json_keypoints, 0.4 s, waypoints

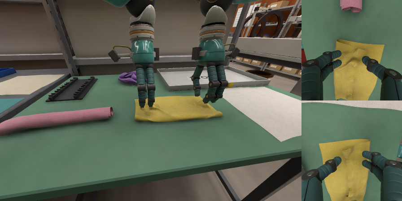R 463 -217 44, -21 0 -98, -98 0 21, 45, tips 0 -32 145, 12 31 146, -12 31 146. L 469 -38 43, -22 0 -98, 98 0 -22, 45, tips 0 31 145, 12 -30 147, -12 -30 147. Base. Head -9 31. Camera 197 -13 202, 84 -13 -52, -15 -99 0
{"right": {"points": [487.6, -217.0, 161.5, 494.4, -216.9, 37.3, 430.6, -216.9, 51.0], "thumb": [0.0, -31.7, 145.5], "index": [11.5, 30.6, 146.5], "middle": [-11.5, 30.6, 146.5]}, "left": {"points": [495.4, -37.3, 160.5, 501.0, -37.6, 36.3, 437.8, -37.6, 50.3], "thumb": [0.0, 31.5, 145.5], "index": [11.5, -30.5, 146.5], "middle": [-11.5, -30.2, 146.5]}, "base": [0.0, 0.0, 0.000], "head": [-0.149, 0.549]}

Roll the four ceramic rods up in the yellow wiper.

{"right": {"points": [482.1, -198.5, 164.4, 488.7, -198.4, 40.3, 425.2, -198.4, 53.9], "thumb": [0.0, -31.8, 145.5], "index": [11.5, 30.1, 146.4], "middle": [-11.5, 30.1, 146.4]}, "left": {"points": [487.3, -55.6, 165.5, 493.0, -55.8, 41.4, 429.8, -55.9, 55.3], "thumb": [0.0, 31.6, 145.4], "index": [11.5, -30.6, 146.4], "middle": [-11.5, -30.3, 146.5]}, "base": [0.0, 0.1, 0.000]}
